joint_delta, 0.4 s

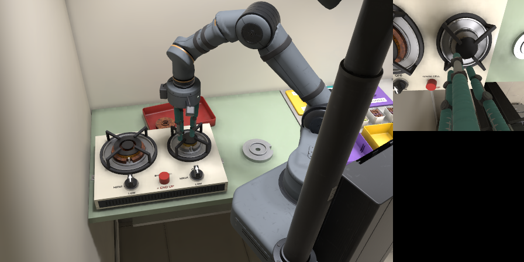R joints 52 -85 39 92 -15 57 -6, 500 93 152, 0 0 -100, 39 -92 0, 34. Torso joints 794. Base. Camera -287 565 987, 62 -41 -67, -54 -84 1

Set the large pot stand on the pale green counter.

R349591566369475578536500 B500500500
